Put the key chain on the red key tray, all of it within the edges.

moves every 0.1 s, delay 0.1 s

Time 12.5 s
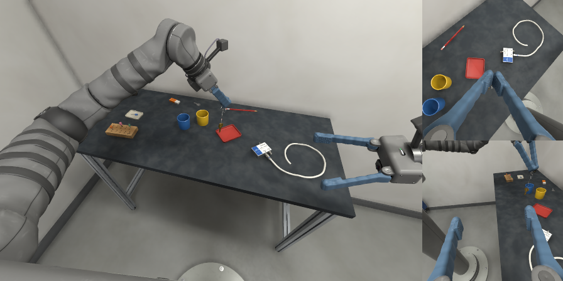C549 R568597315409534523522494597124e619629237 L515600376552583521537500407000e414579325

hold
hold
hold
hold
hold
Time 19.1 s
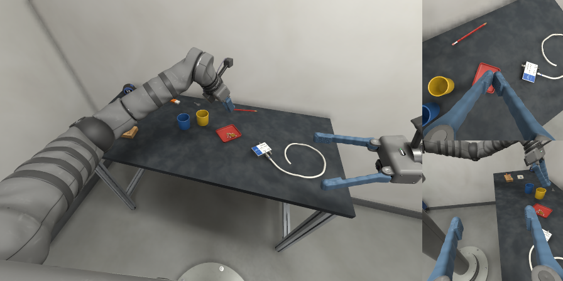C549 R568597315409534523522494597124e619629237 L522620394544584533560500420000e427588326

L500500500
hold
hold
hold
hold
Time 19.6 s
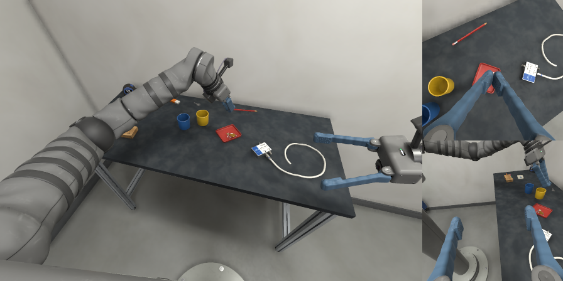C549 R568597315409534523522494597124e619629237 L522620394544584533560500420000e427588326

hold
hold
hold
hold
hold
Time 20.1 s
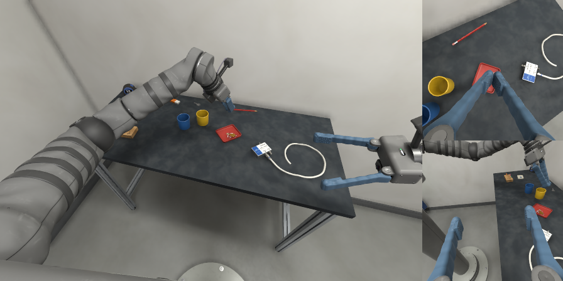C549 R568597315409533523522494597124e619629237 L522620394544584533560500420000e427588326

hold
hold
hold
hold
hold
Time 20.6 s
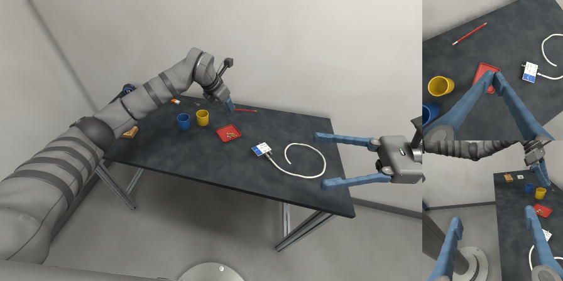C549 R568597315409533523522494597124e619629237 L522620394544584533560500420000e427588326

L499493500500500500528
L498483499500500500540
L494467495500500500540
L489455491500500500540
L481447486500500500540
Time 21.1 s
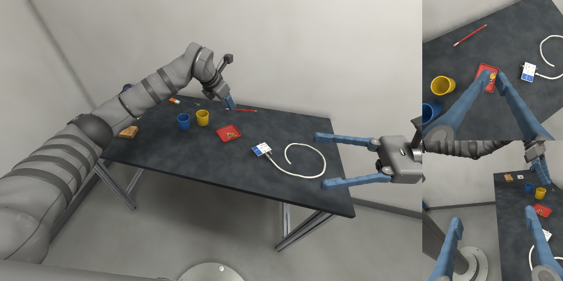C549 R568597315409533523522494597124e619629237 L520613393544584533560500420037e425583327

L476446482500500500529
L476454483
L480466485
L488480490
hold
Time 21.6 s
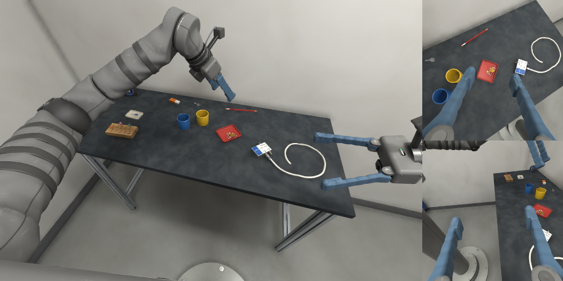C549 R568597315409533523522494597124e619629237 L512594386544583534560500420071e416573327

hold
L499500500
hold
hold
L500500500
